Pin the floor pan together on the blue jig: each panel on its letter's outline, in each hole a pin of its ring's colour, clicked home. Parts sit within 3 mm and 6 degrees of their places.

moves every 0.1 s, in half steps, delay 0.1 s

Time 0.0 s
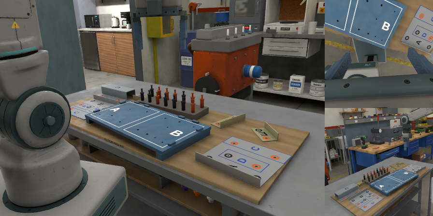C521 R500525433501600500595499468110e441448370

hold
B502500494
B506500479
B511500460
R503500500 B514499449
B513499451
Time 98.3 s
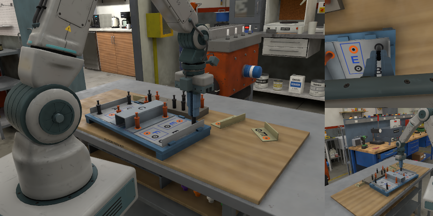C521 R522577443500600500570500429007e473458403

hold
hold
hold
R500498500499500501510
R500498500499500501507
R500498500
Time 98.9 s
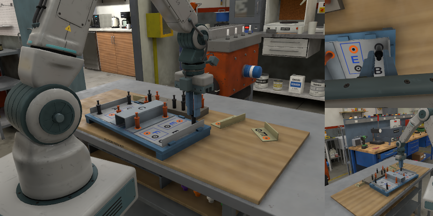C521 R522577443500600500570500429017e473458403

hold
R500492500
R500480500
R499462504
R499448513
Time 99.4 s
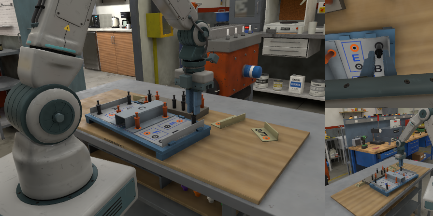C521 R522575443500600500570500429014e472458402

R495450537
R492474570
R489498602
R485514623
R484520628500500500505
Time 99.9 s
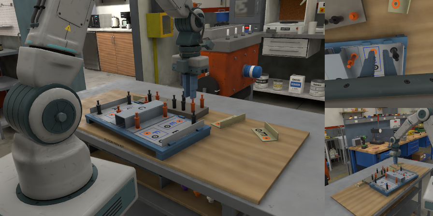C521 R521567459500600499570500429014e470458405

R485524621
R490522595
R492518561503500500500
R497510530
hold
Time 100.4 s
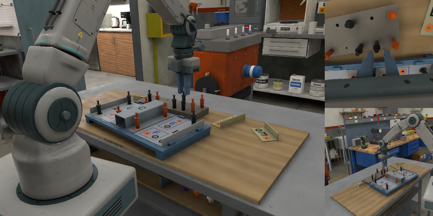C521 R518572482500600500570500428019e474467422

R500500503
hold
hold
R497506497
R497516497
R497528497
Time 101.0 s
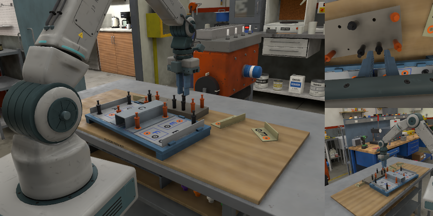C521 R517573483500600500570500429019e474468422

R500534500
R500526500
R500512500
R500502500
hold
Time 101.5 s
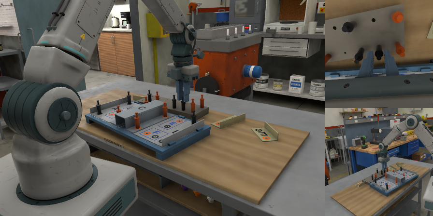C521 R517579483500600500570500429019e475470424

R500500500500500500480
hold
hold
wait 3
R500488500
R501470499
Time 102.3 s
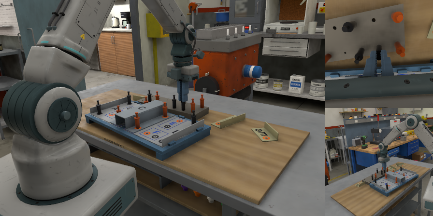C521 R517579483500600500570500429007e475470424

R500442497
R498426493
R492436476
R486464451
R475486416
